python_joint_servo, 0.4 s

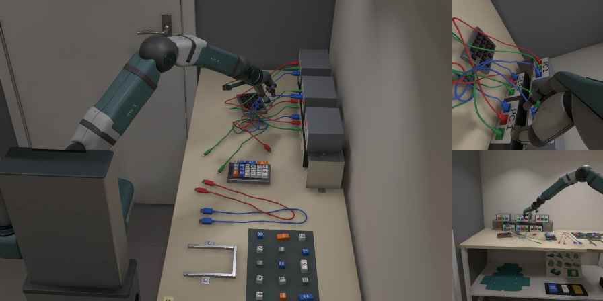R joints 40 46 78 6 -33, 621 -486 166, 1 -44 -90, 96 -24 13, 20, tips 15 23 124, 15 71 125, 7 44 74. Torso joints 665. Base. Camera -1041 -427 1184, 80 5 -60, 6 -100 0
arm.servo_j([0.706, 0.797, 1.358, 0.105, -0.583])
arm.gripper.move(0.020)
arm.move_thumb(0.015, 0.023, 0.124)
arm.move_index(0.015, 0.071, 0.125)
arm.move_middle(0.007, 0.044, 0.074)
torso.move(0.665)
base.move(0.000, 0.000, 0.000)

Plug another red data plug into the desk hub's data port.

arm.servo_j([0.770, 0.775, 1.493, 0.130, -0.087])
arm.gripper.move(0.019)
